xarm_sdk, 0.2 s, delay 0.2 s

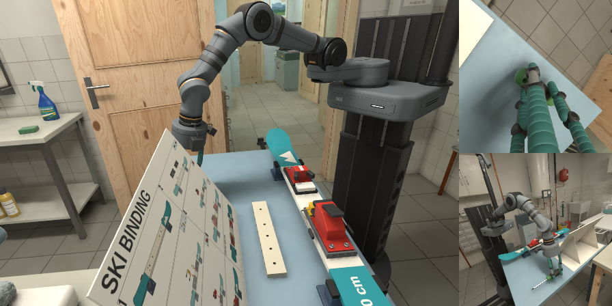R 704 -180 41, 18 -14 -97, 77 -59 23, 46. Base. Camera 960 476 471, -49 -75 -45, -81 58 -7
arm.set_servo_cartesian([703.6, -180.0, 41.1, 166.7, 0.1, 52.3])
arm.set_gripper_position(303)
base.move(0.0, 0.0, 0.0)

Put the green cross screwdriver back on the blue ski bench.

arm.set_servo_cartesian([703.7, -179.7, 33.6, 166.6, 0.0, 52.4])
arm.set_gripper_position(227)
base.move(-0.1, -0.1, 0.0)
